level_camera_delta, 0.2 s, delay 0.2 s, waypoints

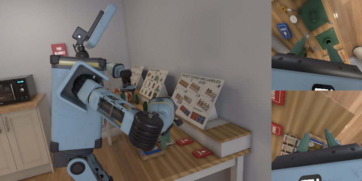R 104 481 815, 0 100 1, -52 0 -86, 47. L -96 392 1359, 0 100 -1, -91 0 41, 67. Base. Camera 1386, -2 23 97, 99 10 0

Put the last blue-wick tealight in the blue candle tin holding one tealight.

R500500500 L500507499500504500500 B500499500
